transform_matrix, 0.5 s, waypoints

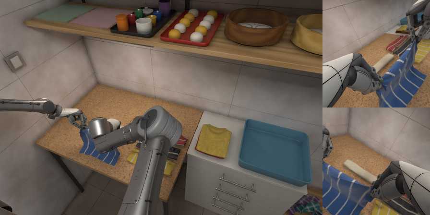R 603 200 1001, -3 18 -98, 99 10 -1, 0, tips 17 45 135, 26 55 136, 5 52 135, -11 47 60. L 602 412 973, -13 -27 -95, -92 39 1, 0, tips 18 -46 134, 28 -54 136, 6 -59 133, -11 -47 60. Base. Camera 142 -341 1806, 64 33 -69, 41 -91 -5
right matrix: -0.100 0.995 -0.026 0.603 0.979 0.103 0.177 0.200 0.179 -0.008 -0.984 1.001; gripper: 0.000; thumb: 0.017 0.045 0.135; index: 0.026 0.055 0.136; middle: 0.005 0.052 0.135; ring: -0.011 0.047 0.060
left matrix: -0.370 -0.920 -0.125 0.602 -0.879 0.391 -0.273 0.412 0.300 0.009 -0.954 0.973; gripper: 0.000; thumb: 0.018 -0.046 0.134; index: 0.028 -0.054 0.136; middle: 0.006 -0.059 0.133; ring: -0.011 -0.047 0.060
base: 0.000 0.000 0.000

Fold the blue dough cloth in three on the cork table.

right matrix: -0.095 0.994 -0.063 0.638 0.978 0.104 0.178 0.200 0.184 -0.045 -0.982 0.968; thumb: 0.020 0.064 0.127; index: 0.023 0.044 0.132; middle: 0.006 0.044 0.131; ring: -0.011 0.046 0.060
left matrix: -0.354 -0.922 -0.158 0.638 -0.886 0.385 -0.258 0.412 0.298 0.048 -0.953 0.939; thumb: 0.020 -0.064 0.128; index: 0.023 -0.043 0.131; middle: 0.007 -0.055 0.132
